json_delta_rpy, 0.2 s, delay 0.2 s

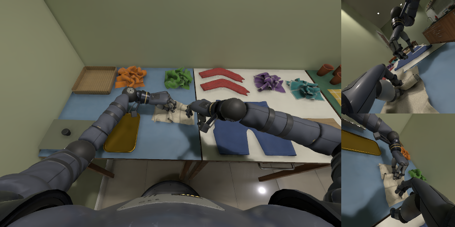R 440 -109 72, 4 3 -100, 77 64 5, 40, tips 15 19 124, 23 74 125, 6 74 125, -10 40 66, -21 39 60. L 525 -10 22, 0 -57 -82, 0 82 -57, 0, tips 14 -36 125, 24 -48 125, 6 -52 126, -10 -42 56, -22 -42 51. Base. Head 0 57. Camera 120 0 616, 54 0 -84, 0 -100 0

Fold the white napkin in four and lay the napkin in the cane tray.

{"right": {"position": {"x": -0.4, "y": -2.4, "z": 2.3}}, "left": {"position": {"x": 0.0, "y": 0.1, "z": 4.2}, "rotation": {"roll": 0.5, "pitch": 0.0, "yaw": 0.0}, "thumb": {"thumb_x": 0.7, "thumb_y": -3.7, "thumb_z": -1.3}, "index": {"index_x": 0.0, "index_y": 2.7, "index_z": -0.6}, "middle": {"middle_x": 0.1, "middle_y": 1.9, "middle_z": -0.9}}}
